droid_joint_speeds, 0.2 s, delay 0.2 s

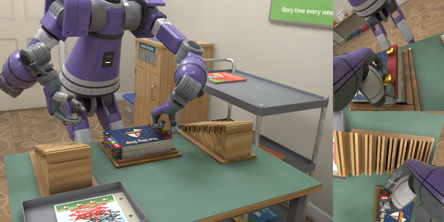R joints 5 36 32 130 67 -99 145, 365 -309 181, 64 65 -42, -30 -30 -91, 28, tips 15 26 125, 21 68 126, 4 69 125, -12 69 121. L joints 87 5 -83 55 -82 98 60, 435 -14 73, 0 0 -100, 99 17 0, 11, tips 17 -28 106, 18 -63 108, 7 -44 71, -10 -41 63. Torso joints 458. Base. Camera 1293 -787 538, -70 64 -31, 66 75 4

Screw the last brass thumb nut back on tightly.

[0.00, 0.00, 0.00, 0.00, 0.00, 0.00, 0.00, 0.71, 0.000, 0.000, 0.000, 0.000, 0.000, 0.000, 0.000, 0.000, 0.000, 0.000, 0.000, 0.000, 0.18, -0.18, -0.58, 0.46, -0.55, 0.21, -1.50, 1.00, 0.000, 0.000, 0.000, 0.000, 0.000, 0.000, 0.000, 0.000, -0.013, 0.000, -0.005, -0.009, 0.000, 0.000, 0.000, 0.00]
